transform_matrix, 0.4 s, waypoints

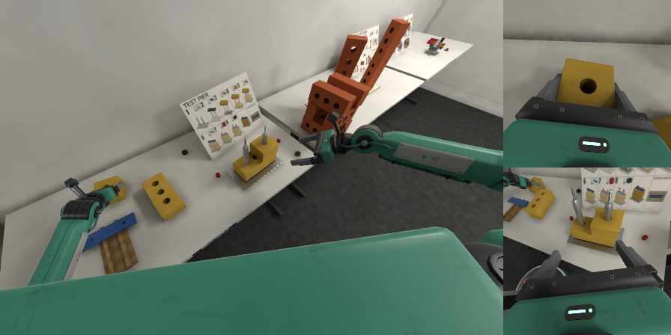R 518 -235 228, 40 70 -59, 87 -50 0, 110. L 571 565 44, 78 26 -57, 31 -95 -1, 92. Base. Camera 126 -10 687, 59 -8 -80, -13 -99 0
right matrix: 0.296 0.865 0.405 0.518 0.510 -0.502 0.699 -0.235 0.808 0.000 -0.590 0.228; gripper: 0.110
left matrix: 0.544 0.305 0.782 0.571 0.167 -0.952 0.255 0.565 0.822 -0.008 -0.569 0.044; gripper: 0.092
base: 0.000 0.000 0.000

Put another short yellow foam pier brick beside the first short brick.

left matrix: 0.536 0.306 0.787 0.570 0.177 -0.952 0.250 0.564 0.825 0.005 -0.565 0.054; gripper: 0.087
